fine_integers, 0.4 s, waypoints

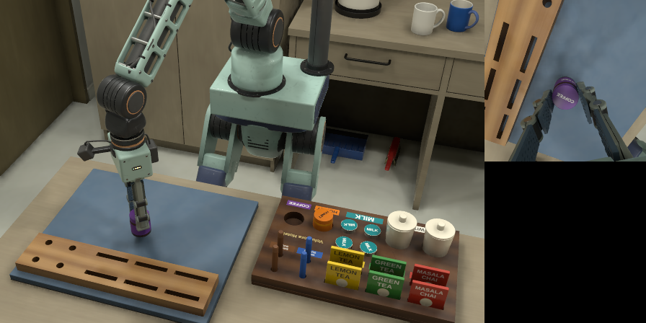R 523 -114 91, 0 1 -100, -77 -64 -1, 41. Base. Camera 1372 365 965, -76 -23 -61, -29 96 0
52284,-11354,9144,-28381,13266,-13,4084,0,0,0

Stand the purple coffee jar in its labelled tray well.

46054,1746,10738,-28399,13262,33,3616,2,2,0
